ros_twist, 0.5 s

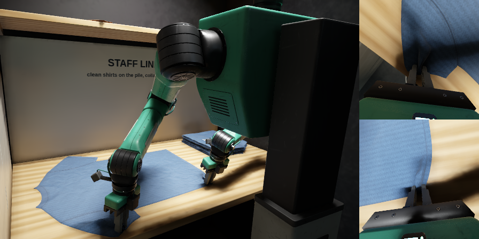R 334 -40 17, 34 4 -94, 12 -99 0, 14. L 176 377 15, 8 6 -100, 62 -78 0, 14. Base. Camera -488 525 493, 87 -44 -21, -44 -90 4

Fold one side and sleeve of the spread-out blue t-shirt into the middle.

right_twist: {linear: {x: -0.001, y: 0.014, z: 0.000}, angular: {x: -0.01, y: 0.00, z: 0.00}}
right_gripper: {position: 0.007}
left_twist: {linear: {x: 0.000, y: 0.001, z: -0.001}, angular: {x: 0.00, y: 0.00, z: 0.00}}
left_gripper: {position: 0.007}
cmd_vel: {linear: {x: 0.000, y: 0.000}, angular: {z: 0.000}}
